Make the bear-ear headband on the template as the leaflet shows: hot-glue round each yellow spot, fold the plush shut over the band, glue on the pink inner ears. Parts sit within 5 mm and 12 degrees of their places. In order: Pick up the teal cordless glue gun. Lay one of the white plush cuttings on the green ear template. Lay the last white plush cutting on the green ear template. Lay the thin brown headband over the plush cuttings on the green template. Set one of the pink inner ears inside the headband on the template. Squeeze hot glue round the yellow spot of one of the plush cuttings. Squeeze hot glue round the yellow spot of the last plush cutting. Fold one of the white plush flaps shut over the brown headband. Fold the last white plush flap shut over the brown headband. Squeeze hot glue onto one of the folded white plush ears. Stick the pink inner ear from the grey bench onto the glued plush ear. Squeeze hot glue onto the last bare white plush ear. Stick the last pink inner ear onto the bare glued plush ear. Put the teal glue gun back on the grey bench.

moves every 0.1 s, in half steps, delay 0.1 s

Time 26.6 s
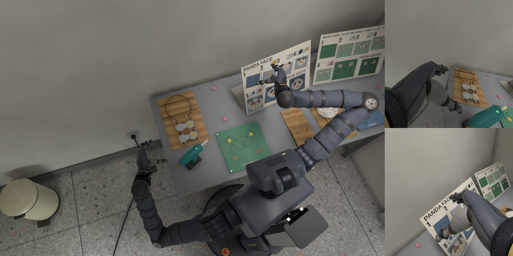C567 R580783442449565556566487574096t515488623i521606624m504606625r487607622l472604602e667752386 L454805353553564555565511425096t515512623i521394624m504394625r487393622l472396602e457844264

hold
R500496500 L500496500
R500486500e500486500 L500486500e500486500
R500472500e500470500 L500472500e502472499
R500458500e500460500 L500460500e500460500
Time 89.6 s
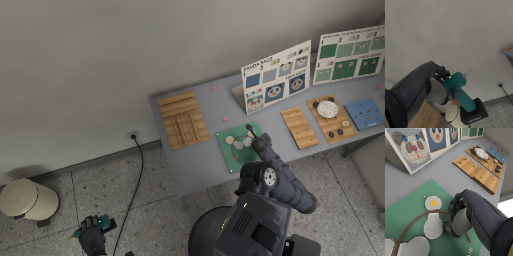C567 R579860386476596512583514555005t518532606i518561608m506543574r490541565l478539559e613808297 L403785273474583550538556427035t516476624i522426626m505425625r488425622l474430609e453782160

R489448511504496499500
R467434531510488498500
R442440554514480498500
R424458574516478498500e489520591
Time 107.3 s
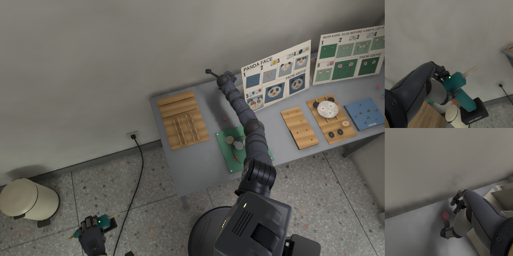C567 R539857477489599507553500585027t516518607i516577608m506543574r490540566l478539560e564801378 L403785273474583550538556427035t516476624i521426626m504425625r488425622l473430609e453782160

R502536495t500502500i500498500m500500499r500500499l501500500 Ll500501500
R501532497t501506499i501494499m500500498r500501498l500501498
R499522498t500499500i500501500m500500501r500500501l500500501
R500510500r500500501l500500501
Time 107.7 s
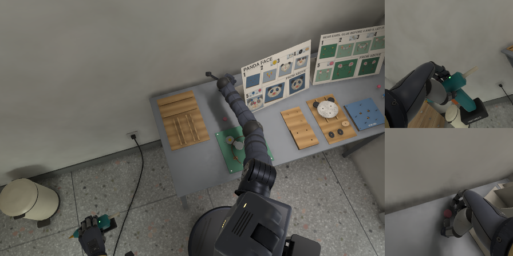C567 R539863476489599507553500585021t517522606i517572607m506543573r490540565l479539558e562803378 L403785273474583550538556427035t515476624i521426626m504425625r488425622l473430609e453782160

hold
hold
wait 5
Rt500504500i500496500
hold
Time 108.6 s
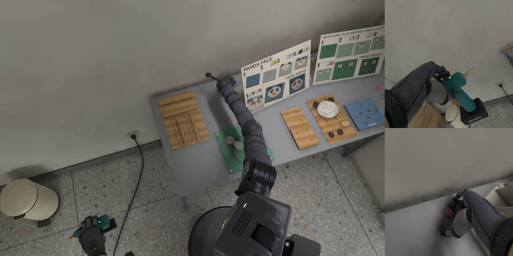C567 R539864476489599507553500585023t516520606i517574607m506543574r490540566l479539560e562803378 L403785273474583550538556427035t515476624i521426626m504425625r488425622l473430609e453782160

Rt501503500i501496500
Rt501503500i501496500
Ri501496500
Rt500502500i500496500
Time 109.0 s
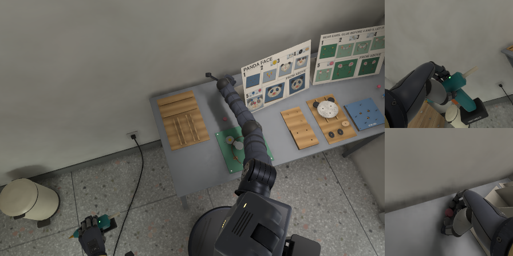C567 R539864476489599507553500585016t517525606i518568607m506543574r490540566l479539560e562803378 L403785273474583550538556427035t515476624i521426626m504425625r488425622l473430609e453782160

Rt500502500i500496500
Rt500503500i500496500
Rt500503500i500496500
Rt500503500i500496500
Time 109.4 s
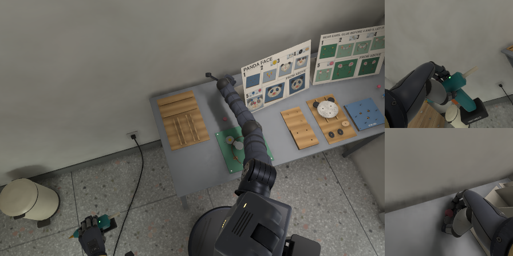C567 R539864476489599507553500585010t517528606i518563607m506543574r490540566l479539560e562803378 L403785273474583550538556427035t515476624i521426626m504425625r488425622l473430609e453782160

Rt500499500i500500501
Rt500501499i500498499m500500499r500500499l500500499
Rt501503498i501497498m500500497r500500497l500500498
Rl501500497
R502492499t501504499i501495499m500500497r500500497
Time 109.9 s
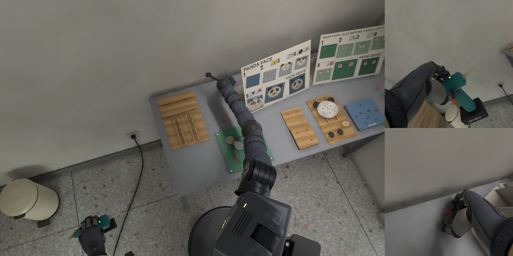C567 R539864476489599507553500585010t518529606i518563608m506543572r490540564l478539558e562803378 L403785273474583550538556427035t515476624i521426626m504425625r488425622l473430609e453782160

R501476497t500503499i501495498m500500497r500500497l501501497e520494501
R502464495t499501499i500496499m500500497r500500497
R503460492m500500497r500501498
R501466493l500501499
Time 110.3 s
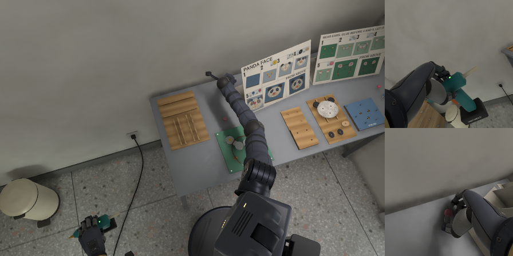C567 R539859475489599507553500585010t518529607i518563608m506544568r490540561l479540555e567802378 L403785273474583550538556427035t515476624i521426626m504425625r488425622l473430609e453782160

R501482497r500501499
hold
hold
hold
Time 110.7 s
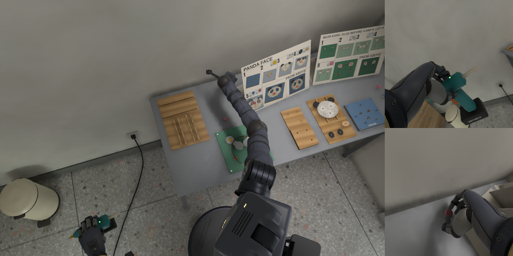C567 R539856475489599507553500585010t517529606i518563608m506543567r490541560l479541554e568802378 L403785273474583550538556427035t515476624i521426626m504425625r488425622l473430609e453782160

Lt502459482r499506499
hold
R498496484495496498500
R492492458482486492500
R481484441467478487500
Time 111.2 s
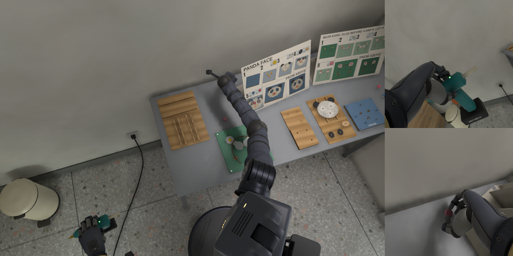C567 R539855472490599504551502586010t517529606i518563608m506543567r490541560l479541554e570802377 L403785273474583550538556427035t516476624i521426626m504425625r487426622l473430609e453782160

R462472438455472486500t500502499i501496498
R447460437448466489500t500503499i501495498m500501499r499501499l500500499
R439450440448460493500t500504498i501494497m500501498r499501498l500500498
R444444441452454500500m500501497
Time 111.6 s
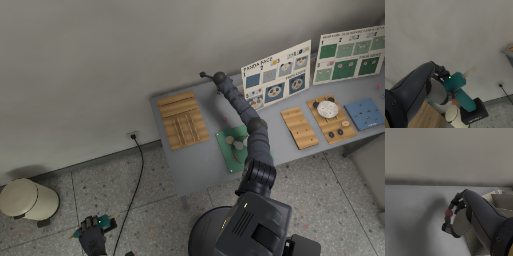C567 R530849458502596471533527591010t517529607i518563608m506544566r490542559l479541554e564797382 L403785273474583550538556427035t516476624i521426626m504425625r487426622l473430609e453782160

R453438437460450508500t500505497i501493497r500501498l500501498
R468438431469446515500m500500498r500501498
R485438426479444522500
R501444422486442525500
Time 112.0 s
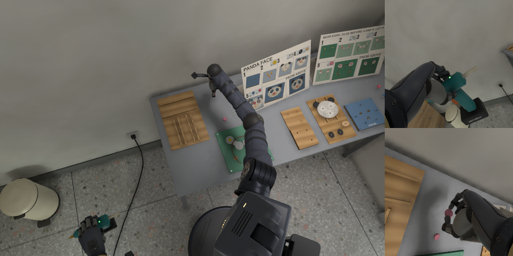C567 R522836443511586451496550586010t517529607i518563608m506545563r490543557l478542551e567795382 L403785273474583550538556427035t516476624i521426626m504425625r487426622l473430609e453782160

R516452416492442527500
R531462410497442529500e589520458
R545472404501442530500e605514445
R557480400507444527500e608514431
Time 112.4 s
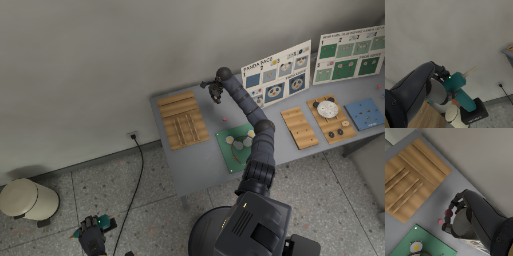C567 R526827425515587454452548574010t517529607i518563608m506545563r490543556l478542551e585799373 L403785273474583550538556427035t516476624i521426626m504425625r487426622l473430609e453782160

R565490394509446527500e597526414
R570500394509450527500
R572512395508454525500
R570522396508458520500e575518381
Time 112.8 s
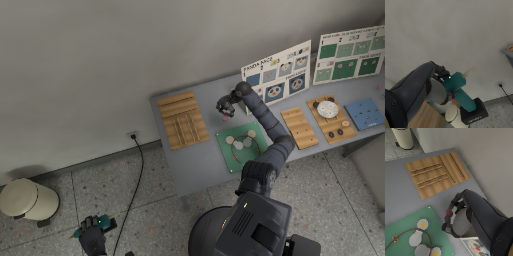C567 R539826404513593466420530552010t517529607i518563608m506545563r490543556l478542551e602807352 L403785273474583550538556427035t516476624i521426626m504425625r487426622l473430609e453782160

R571530398509460518500e573502376
R573538402507464517500
R570546405507470517500
R566554407507472517500
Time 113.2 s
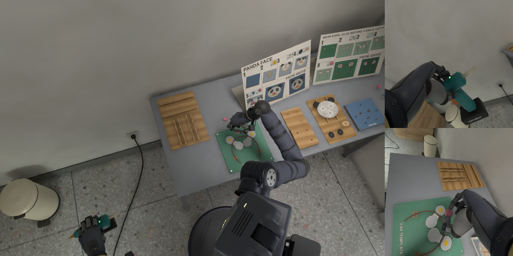C567 R554833383509597476405516528010t517529607i518563608m506545563r490543556l478542551e614809324 L403785273474583550538556427035t516476624i521426626m504425625r487426622l473430609e453782160

R561562411506472515500i501494497
R553570423508474514500t499502498i501496498
R539574441510478513500m500500501r500500501l501499501
R526574464508482510500m500500502r500499502l501499502
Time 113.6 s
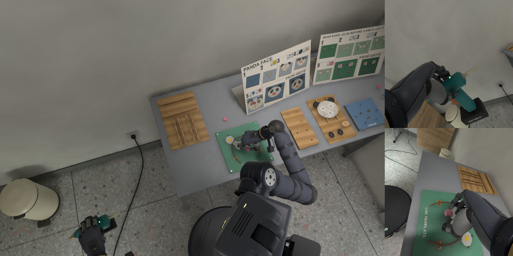C567 R566847365502599483401504510010t517529607i518563608m506545563r490543556l478542551e614808299 L403785272474583550538556427035t516476624i521426626m504425625r487426622l473430609e453782160

R511568485504490505500m500500503
R503554497e481516490
R500536500r500500501
R500520500t500501499
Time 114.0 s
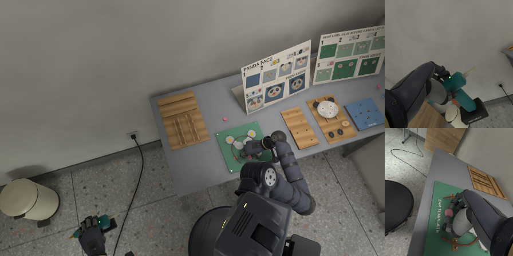C567 R568860362499599486400500504010t517529606i518564608m506545566r490542559l479541553e610811295 L403785273474583550538556427035t516476624i521426626m504425625r487426622l473430609e453782160

hold
Rl500500501
hold
hold
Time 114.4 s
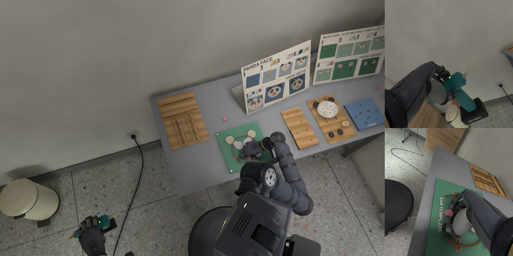C567 R568862362499599486400500504010t517529607i518563608m506545566r490542559l478541554e610811295 L403785273474583550538556427035t516476624i521426626m504425625r487426622l473430609e453782160

Ri500498499
Rt499500500i500499500
Rt500498500i500502500l500500499
Rt500496501i500503500
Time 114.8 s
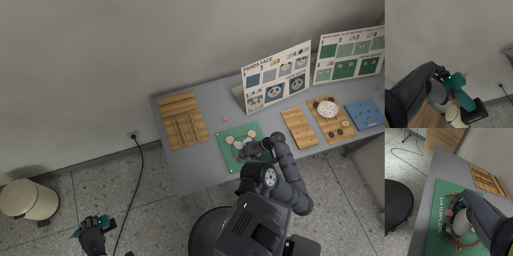C567 R568862362499599486400500504011t517529607i518564608m506545566r490542559l478541554e610811295 L403785272474583550538556427035t516476624i521426626m504425625r487426622l473430609e453782160

Rt500495500i500505500
Rt500495500i499507500m500499503r500500502l501499502
Ri499505500m500499505l501499504
Rm500500506l500500503
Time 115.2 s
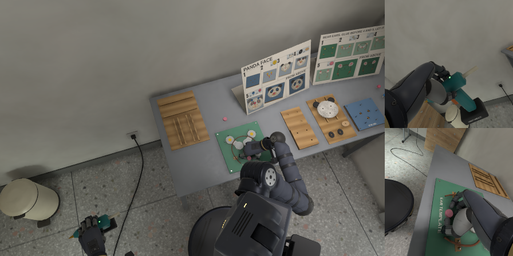C567 R568862362499599486400500504020t517523607i517571608m506544569r490542561l479540555e610811295 L403785273474583550538556427035t516476624i521426626m504425625r487426622l473430609e453782160

Rm500500505r500500502l500500503
Rr500500502
hold
Rr500500502l500500501
hold
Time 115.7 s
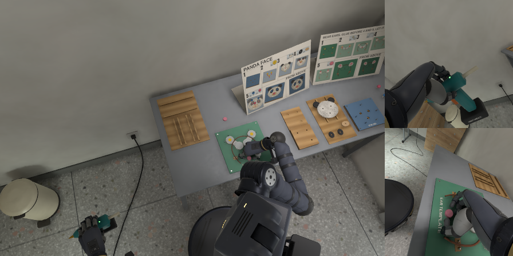C567 R568862362499599486400500504021t517522607i517571608m506544574r490542564l478540559e610811295 L403785273474583550538556427035t516476624i521426626m504425625r487426622l473430609e453782160

hold
R502486499r500499501l501499501
R502466499
R493442505497506503500r500499501
R482420514489520509500r500499501
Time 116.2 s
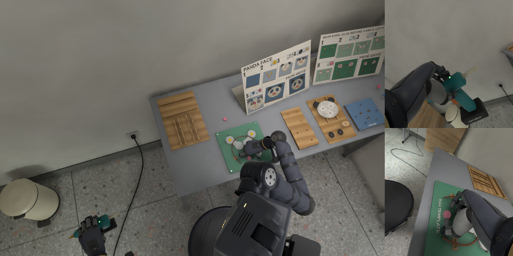C567 R567855362498599486400499506021t517522607i517571608m506544574r490541565l479539560e612809296 L403785273474583550538556427035t516476624i521426626m504425625r487426622l473430609e453782160

R463416526480532515500
R442428538474540517500
R423446549473544518500 Lt501459482r501507498
R410458554471546520500e463542552
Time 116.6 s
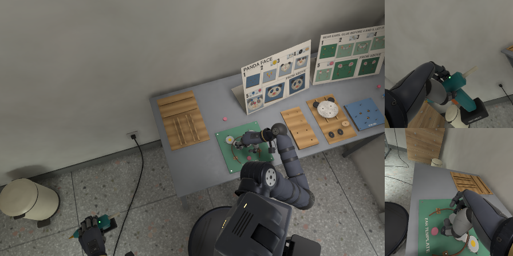C567 R555839369482594472406492534021t517522607i517571608m506544574r490540566l479539560e611812305 L403785273474583550538556427035t516476624i521426626m504425625r487426622l473430609e453782160

R402466557471548520500e451546550
R398472558473546519500
R398478558474544517500 Lr500506499
R398480556476542516500
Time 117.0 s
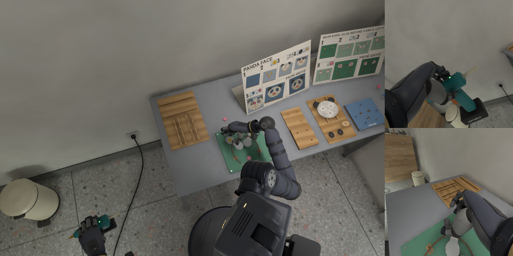C567 R532832381458583464424490564021t517522607i517571608m506544574r490540566l479539560e600821316 L403785272474583550538556427035t515476624i521426626m504425625r488426621l473430609e453782160

R398480556478540515500
R398480556479538517500e425536543
R398480556480536515500e418532542
R400478556482534514500e418526544
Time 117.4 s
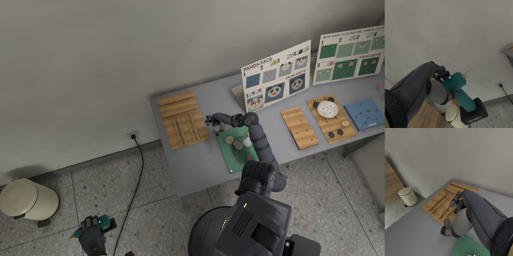C567 R510828394439571465445495584021t517522607i517571608m506544574r490540566l479539560e585828326 L403785273474583550538556427035t515476624i521426626m504425625r488425621l473430609e453782160

R410476549485528510500e426516541
R429480537490520506500
R453486523495512504500
R480494510
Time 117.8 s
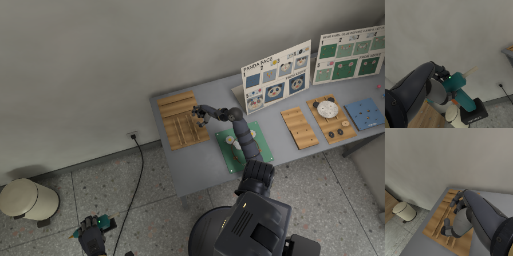C567 R494823402430565469459500591021t517522607i517571608m506544574r490540566l479539560e572830333 L403785273474583550538556427035t515476624i521426626m504425625r488425621l473430609e453782160

hold
hold
hold
hold
B500500500
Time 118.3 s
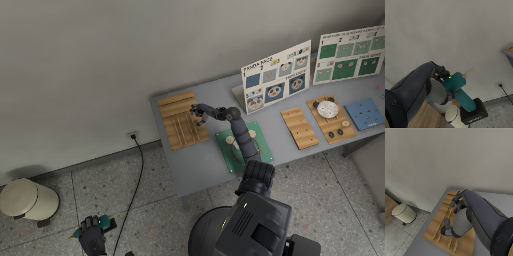C567 R493823403430565469460499591021t517522607i517571608m506544574r490540566l479539560e572831334 L403785273474583550538556427035t515476624i521426626m504425625r488425621l473430609e453782160

B494500497
B484500492
B473500482
B462501470
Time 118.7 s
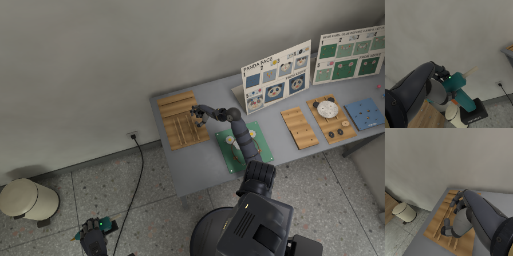C567 R498823400431565469459500591021t517522607i517571608m506544574r490540566l479539560e577831332 L408786270475583550539556427035t515476624i521426626m504425625r488425621l473430609e459782157

R511498500 L509494501 B452503462
B444503459
B438504459
B434505459
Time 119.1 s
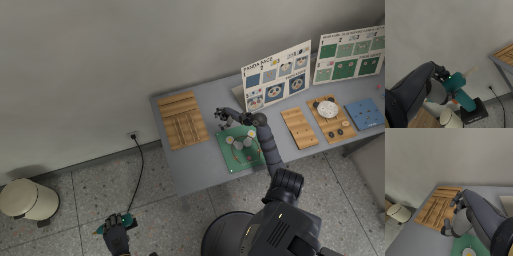C567 R534823396428565475468500595021t517522607i517571608m506544574r490540566l479539560e606831320 L432786275479583552532556423035t515476624i521426626m504425625r488425622l473430609e472782158

R503496497 B432505459
L504496499 B433505463
L502496499 B435505466
B440504470
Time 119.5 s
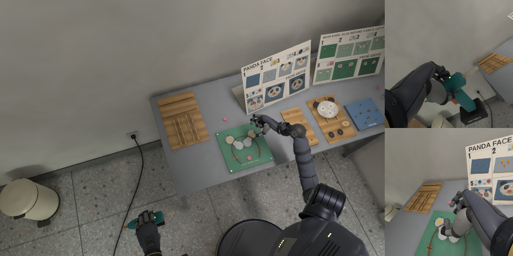C567 R577823386425565484479499598021t517522607i517571608m506544574r490540566l479539560e640831303 L462785278485583554523556420035t515476624i521426626m504425625r488425622l473430609e488782157

B446504476
B455503481
R496500500 L497500499 B465503486
L496500500 B476503493
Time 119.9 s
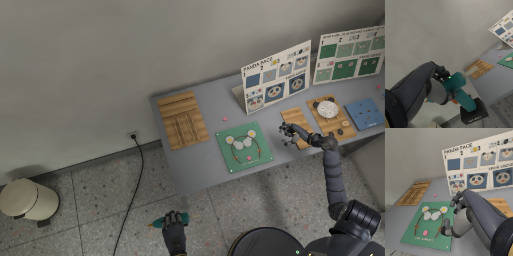C567 R605823376424564490486499599021t517522607i517571608m506544574r490540566l479539560e661831289 L483785276489583555517556419035t515476624i521426626m504425625r488425622l473430609e499782154

R493502503 B487502498
B500502498
B515502484
R499502503 L495502504 B529501463
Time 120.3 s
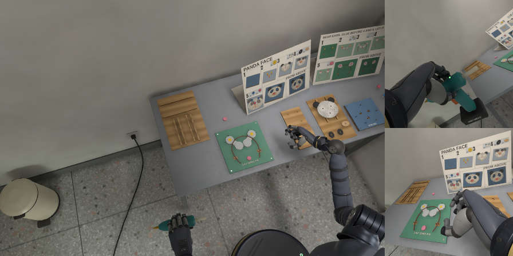C567 R606822375424564490486499599021t517522607i517571608m506544574r490540566l479539560e662831288 L484784275489583555516556419035t515476624i521426626m504425625r488425622l473430609e500782154

B541500441
R501506508498502501500 B550498428
R502504506 L501500508 B557497421
B559496419
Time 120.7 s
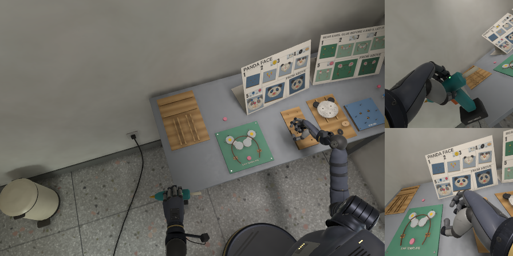C567 R618823389423564503504500600021t517522607i517571608m506544574r490540566l479539560e658831293 L480785312499583556503556417035t515476624i521426626m504425625r488425622l473430609e476782188

R502500499 L503498501 B558496422
B553496429
B544497440
B533498455
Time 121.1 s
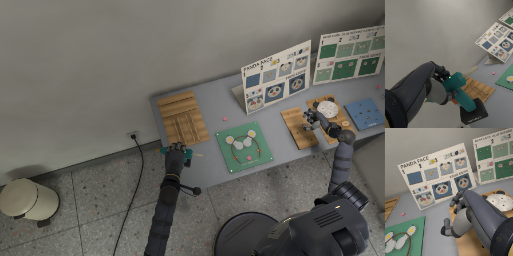C567 R634823402426564518523500597021t517522607i517571608m506544574r490540566l479539560e656831298 L484786352510583555487556418035t515476624i521426626m504425625r488425622l473430609e456782231

R502496495 L503492490 B519498472
hold
R498496494 L499492487
hold
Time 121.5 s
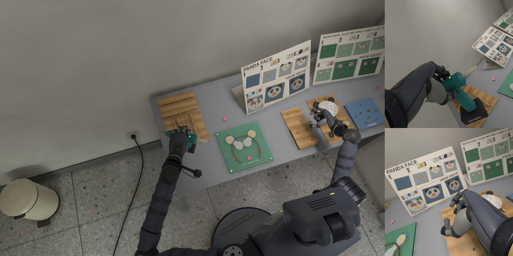C567 R640823403426564522528500596021t517522607i517571608m506544574r490540566l479539560e655831299 L487785361512583555482556419035t515476624i521426626m504425625r488425622l473430609e453782242

hold
hold
hold
R504498499500498500500 L502498499
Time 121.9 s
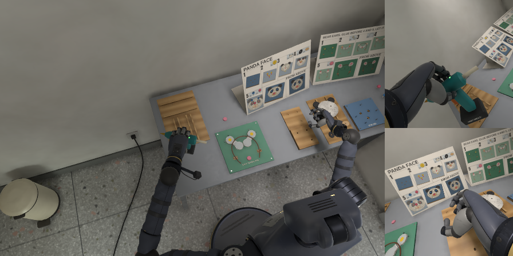C567 R639823403426564521528500596021t517522607i517571608m506544574r490540566l479539560e655831299 L486785361512583555483556419035t515476624i521426626m504425625r488425622l473430609e453782241

R503498497
hold
hold
B500500500
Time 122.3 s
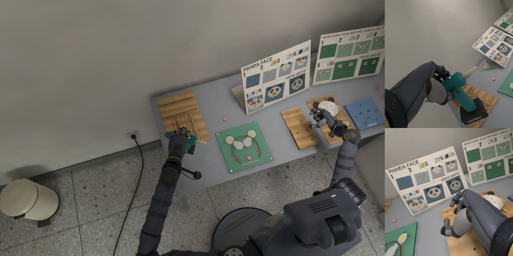C567 R639823403426564521527500596021t517522607i517571608m506544574r490540566l479539560e656831300 L487785360512583555483556419035t515476624i521426626m504425625r488425622l473430609e453782241

hold
R502498499
hold
hold
R474502500484494502500t499495500i499506499 L526510507496506491500
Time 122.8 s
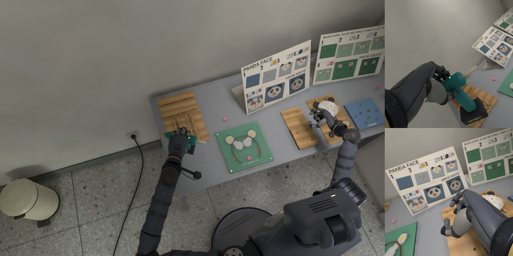C567 R639823403426564521527500596021t517522607i517571608m506544574r490540566l479539560e656831300 L487785360512583555483556419035t515476624i521426626m504425625r488425622l473430609e453782241

R448506499465486503500t498488508i498514511 L554524515493510481500
R434508503450482505500t498487511 L577538525489516468500
R433508505442480506500 L592548530485522458500
R436508507438478508500t498496503 L599554531481526454500
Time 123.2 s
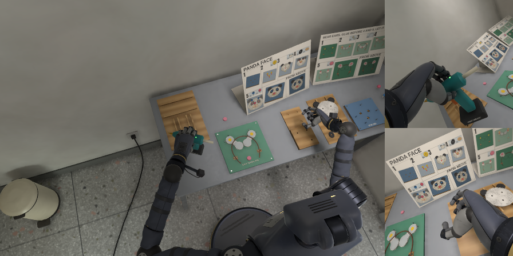C567 R628824402423564495517527595039t515510616i515585618m506544574r490540566l479539560e660827314 L500791364531582547485554417035t515476624i521426626m504425625r488425622l473430609e457788250

R439506505438478508500t500499501e516458597 L601552531479526453500
R441506504438478508500e528446592 L601550532479524453500t503459482i499524493
R445508503440476507500e533436588 L603546536479522453500
R448510499440478507500e523434583 L606542537478520455500
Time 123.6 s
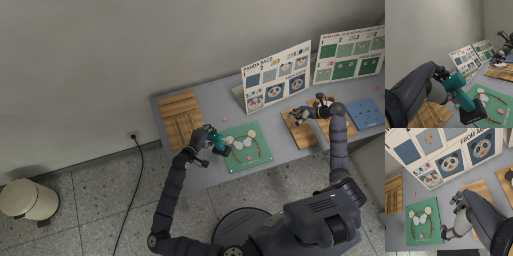C567 R614825402424548456500567574042t515508618i515585619m506544574r490540566l479539560e665816334 L523803370565571526486545412035t515476624i520426626m504425625r488425622l473430609e467799264

R449514497440480507500e504440578 L607538541477518460500
R449516490445480507500e483452570 L606534544478516461500
R451516485448482506500e469466558 L607532545479512463500
R455514479455484505500e470474544 L609530545478508468500
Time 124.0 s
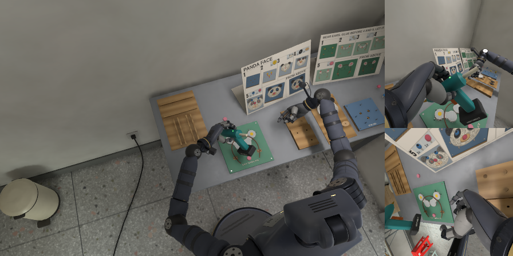C567 R604827399432519430487591538042t515508618i515585619m506544574r490540566l479539560e662805348 L546810378586550505486534407035t515476624i520426626m504425625r488425622l473430609e484808279

R462514476465488505500e476484531 L610528544480506471500
R481508484480492504500e487490516 L608530543481502473500
R493502492 L601536541480498476500
L573542531484496481500e568506531
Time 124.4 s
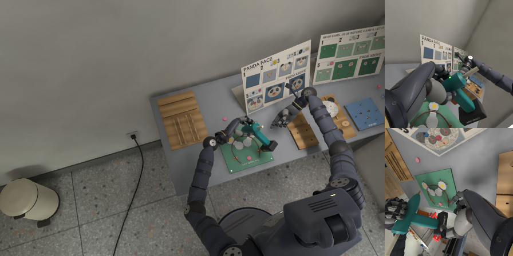C567 R598829396437501422482597516042t515508618i515585619m506544574r490540566l479539560e659803353 L570817388595531496488522403035t514476624i520426626m504425625r488425622l473430609e504811291

L544542519488494487500e537500517
L516530508493494494500e512496508
Le500496504
hold
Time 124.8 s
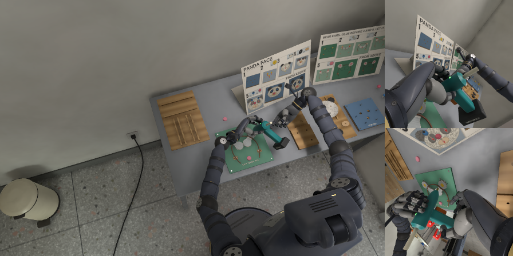C567 R598829396437501422482597516042t515508618i515585619m506544574r490540566l479539560e659803353 L579824391597523496493516402036t514476624i520426626m504425625r488425622l473429609e509811293

L499498498499500498500
Lt505459482l499501500
hold
hold
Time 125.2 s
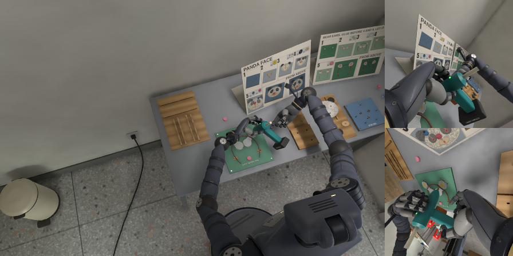C567 R598829396437501422482597516042t515508618i515585619m506544574r490540566l479539560e659803353 L579824391597523496493516401035t514476624i520426626m504425625r488425622l472429609e509811293

hold
hold
R499500498 L499496498
hold
hold
